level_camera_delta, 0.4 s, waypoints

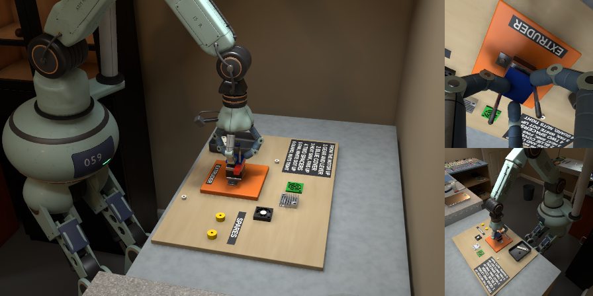R 15 636 1062, 0 100 -6, 28 6 96, 35, tips 0 -21 130, 27 8 132, -27 8 133. Base. Camera 717, -1 49 87, 100 3 0

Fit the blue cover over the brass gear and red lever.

R500494499500500500518t500486505i504509504m496509504 B500500500
